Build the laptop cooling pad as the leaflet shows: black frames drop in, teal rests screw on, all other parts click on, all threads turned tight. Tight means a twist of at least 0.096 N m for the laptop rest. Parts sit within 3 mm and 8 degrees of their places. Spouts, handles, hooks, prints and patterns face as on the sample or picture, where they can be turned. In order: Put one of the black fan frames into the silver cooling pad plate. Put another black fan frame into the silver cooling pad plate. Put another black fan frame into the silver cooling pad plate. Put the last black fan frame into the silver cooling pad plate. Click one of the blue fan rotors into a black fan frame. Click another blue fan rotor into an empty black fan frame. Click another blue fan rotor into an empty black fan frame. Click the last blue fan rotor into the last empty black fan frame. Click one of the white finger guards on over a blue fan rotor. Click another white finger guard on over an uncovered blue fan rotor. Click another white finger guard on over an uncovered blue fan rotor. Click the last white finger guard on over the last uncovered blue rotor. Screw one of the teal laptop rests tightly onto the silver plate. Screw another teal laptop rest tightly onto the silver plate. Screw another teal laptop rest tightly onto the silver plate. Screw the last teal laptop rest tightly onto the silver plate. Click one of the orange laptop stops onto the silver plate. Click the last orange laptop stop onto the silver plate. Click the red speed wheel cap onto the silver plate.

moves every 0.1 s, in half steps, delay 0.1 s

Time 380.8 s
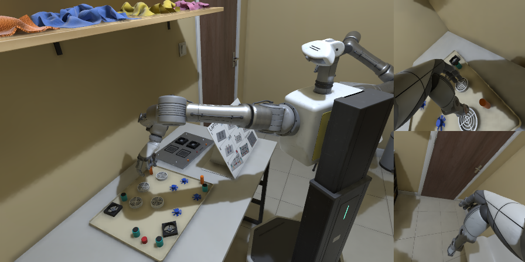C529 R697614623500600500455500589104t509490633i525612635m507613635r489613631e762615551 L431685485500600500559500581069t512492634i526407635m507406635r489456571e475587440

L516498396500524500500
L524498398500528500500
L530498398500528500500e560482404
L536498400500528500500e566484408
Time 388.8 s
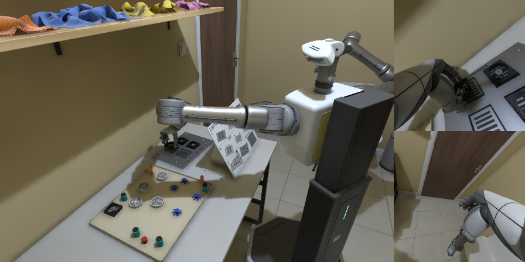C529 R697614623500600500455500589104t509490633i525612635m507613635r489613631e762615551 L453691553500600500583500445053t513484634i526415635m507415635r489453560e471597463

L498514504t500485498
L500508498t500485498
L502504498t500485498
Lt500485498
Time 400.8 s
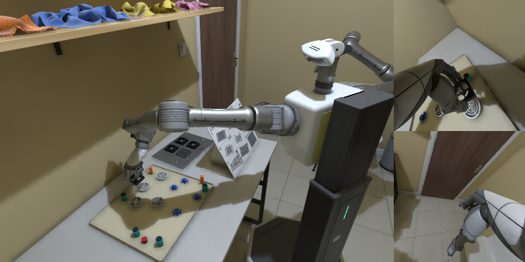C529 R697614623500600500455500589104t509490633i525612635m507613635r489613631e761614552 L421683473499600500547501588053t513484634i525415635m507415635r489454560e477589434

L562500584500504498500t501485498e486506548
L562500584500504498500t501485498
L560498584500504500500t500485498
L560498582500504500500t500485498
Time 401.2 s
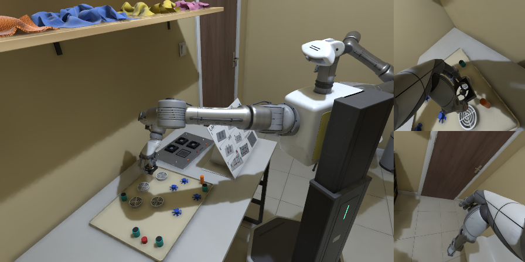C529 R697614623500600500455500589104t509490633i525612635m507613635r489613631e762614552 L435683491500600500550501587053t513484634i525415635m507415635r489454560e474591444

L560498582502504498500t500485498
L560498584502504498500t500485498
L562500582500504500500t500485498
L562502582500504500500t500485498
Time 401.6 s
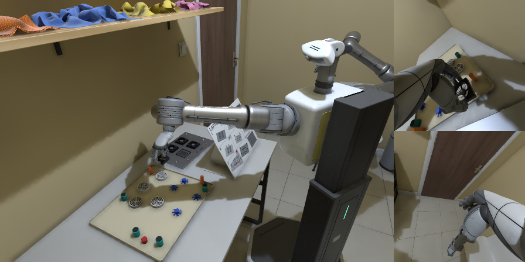C529 R697614623500600500455500589104t509490633i525612635m507613635r489613631e762615551 L448683510500600500552500585053t513484634i525415635m507415635r489454560e472594456

L560504582500504498500t500485498e500516578
L558508582500504498500t500485498e504516582
L558512580500504500500t500485498e508520584
L552520570t500485498
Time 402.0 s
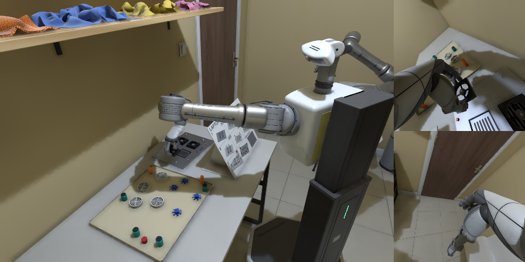C529 R697614623500600500455500589104t509490633i525612635m507613635r489613631e762615551 L461684528500600499555500584053t513484634i525415635m507415635r489454560e471598473

L544526556502502500500t500485498
L530530538t500485498
L518530522t500485498
L508524510t500485498
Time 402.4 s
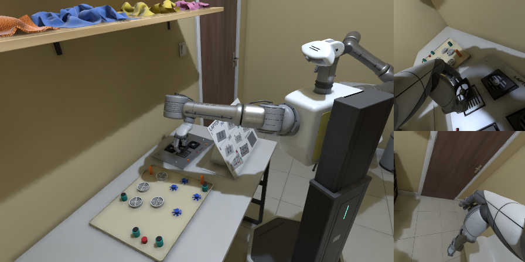C529 R697614623500600500455500589104t509490633i525612635m507613635r489613631e762615552 L471690541499600500556501583053t513484634i525415635m507415635r489454560e474603487

L502518502t500485498
L500510498t500485498
L500504498t500485498
Lt500485498
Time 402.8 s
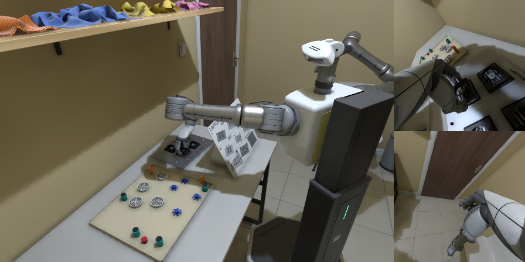C529 R697614623500600500455500589104t509490633i525612635m507613635r489613631e762615552 L472694543500600500556500583053t513484634i525415635m507415635r489454560e474606490

L500500498t500485498m500507498
Lt500485498
Lt500485498
Lt500485498
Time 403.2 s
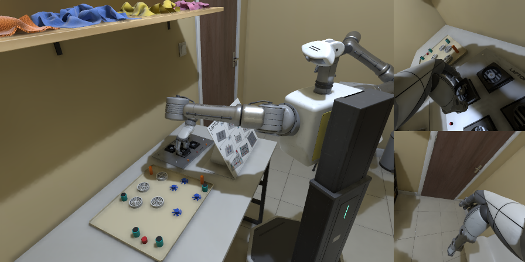C529 R697614623500600500455500589104t509490633i525612635m507613635r489613631e762615552 L472694543500600500556500583053t513485634i525415635m507415635r489454560e474606490

Lt500485498m500507499
Lt500485498
L498500496t500485498
Lt500485498
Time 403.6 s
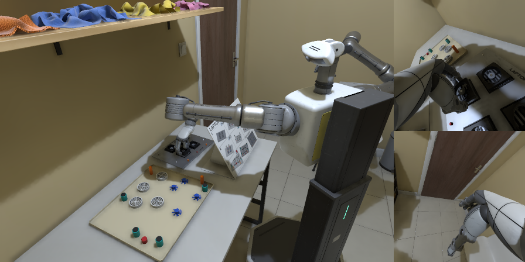C529 R697614623500600500455500589104t509490633i525612635m507613635r489613631e762615552 L472694543500600500556500583053t513484634i525415635m507415635r489454560e474606490

Lt500485498
Lt500485498
Lt500485498
Lt500485498
Lt500485498
Lt500485498
Lt500485498
Lt500485498
Lt500485498
L502500498500502500500t500485498
L502504500t500485498
L500506500t500485498
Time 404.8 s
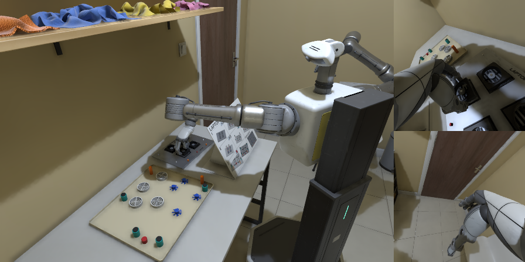C529 R697614623500600500455500589104t509490633i525612635m507613635r489613631e762615552 L472695543500600500557500582053t513484634i526415635m507415635r489454560e474606490

L500508498t500485498
L500506496t500485498
L500504496t500485498
L500504498t500485498
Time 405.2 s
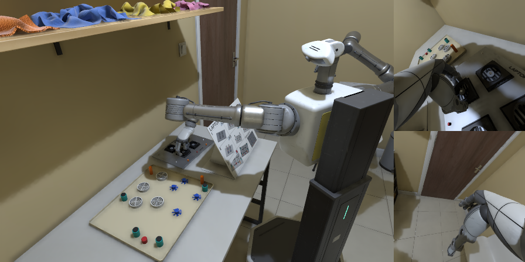C529 R697614623500600500455500589104t509490633i525612635m507613635r489613631e762615552 L472696543500600500557500582053t513484634i526415635m507415635r489454560e474607490

Lt500485498
Lt500485498
Lt500485498
Lt500485498
L500500498t500485498
Lt500485498
Lt500485498
Lt500492499i500504499m500504499
Lt500499500i500501500m500501500
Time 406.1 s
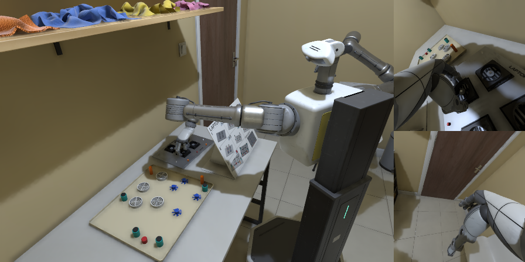C529 R697614623500600500455500589104t509490633i525612635m507613635r489613631e762615552 L472697543500600500557500582053t513485634i526415635m507415635r489454560e474608490

Lt500501500i500499500m500499500
hold
Lt500501500i500499500m500499500
Li500499500m500499500
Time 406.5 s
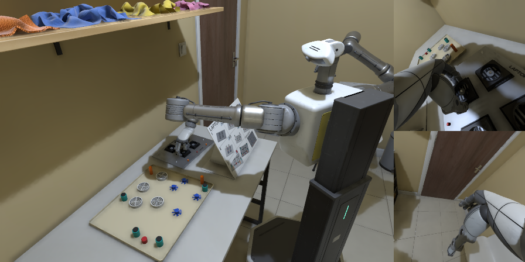C529 R697614623500600500455500589104t509490633i525612635m507613635r489613631e762615552 L472697543500600500557500582057t513486634i526414635m507414635r489454560e474608490

L500492498500498500500t499504500i500495500m500495500
L500476498i500495500r500502505
L500470498
L500476498t500501500r500500507
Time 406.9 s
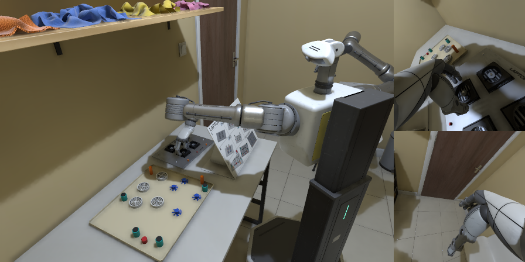C529 R697614623500600500455500589104t509490633i525612635m507613635r489613631e762615552 L472694543500600500556500583064t512490634i526409635m507409635r489455562e474607490

L500486498r500501506
Lr500501506
hold
hold
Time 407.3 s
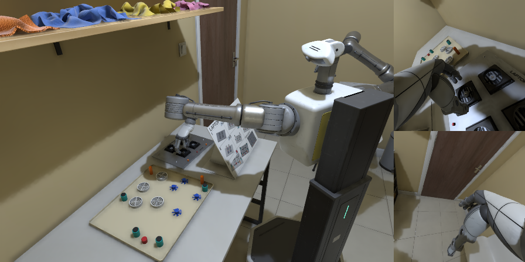C529 R697614623500600500455500589104t509490633i525612635m507613635r489613631e762615552 L472692543500600500556500583066t512490634i526409635m507409635r489456570e474605489

L490488492t501496500i500504500m499503500
L476480484500502500500t501493500i500507500m499507500
L460480472500508500500t502490500i500510500m500510500
L446484462500516500500t502489500i500511500m500511500
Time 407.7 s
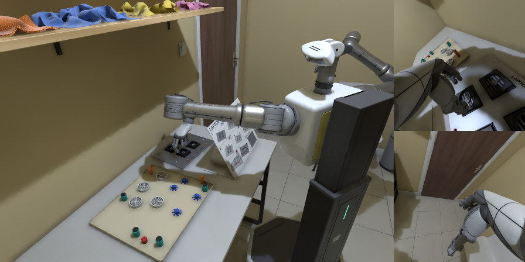C529 R697614623500600500455500589104t509490633i525612635m507613635r489613631e762615552 L468689541500600500557500582056t513486634i526414635m506413635r489456571e474603487

L432484450500526500500t502490500i500511500m500511500
L424486440500536500500t501491500i500505500m500505500
L428490432500548500500t500498500i500504500m500505500
L436492428500556500500t500498500i500503500m500503500
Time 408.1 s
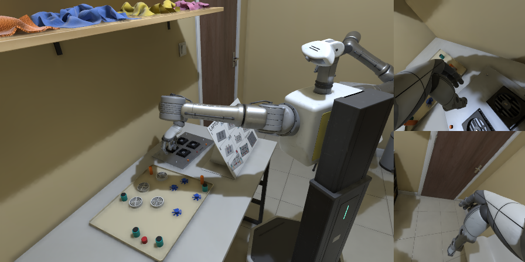C529 R697614623500600500455500589104t509490633i525612635m507613635r489613631e762615552 L453686530500600500575500567034t515474634i526424635m507424635r489456571e471598473

L452494428502560500500t500498500
L468496430502560502500t500497500i500501500
L486496434502560502500t500500501i500501500
L500498438500560500500t500501500i500499500
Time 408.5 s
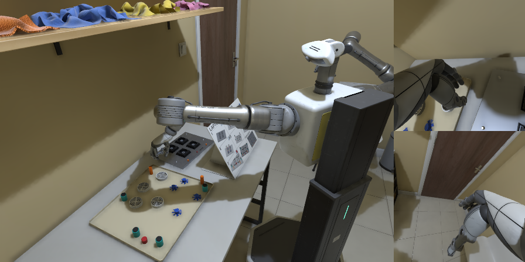C529 R697614623500600500455500589104t509490633i525612635m507613635r489613631e762615552 L444686515500600500596500527029t515472634i526427635m507427635r489456571e473591450

L514500438500560500500t500495499i500503500m500503499r500500499
L528500436502560500500t500498500i500500501m500501500r500500501
L546502434502560498500i500501500
L562504434502560498500i500499500m500499501r500500501
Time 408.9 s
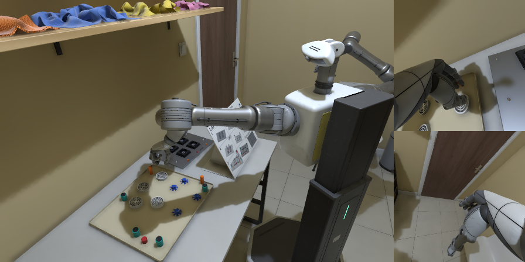C529 R697614623500600500455500589104t509490633i525612635m507613635r489613631e761615552 L447686501499600500598501481026t515470634i526428636m507429635r489456571e480585429

L576508438502554500500m500499500
L582512444500546500500
L578514454500536498500e536484454
L568516462500526496500
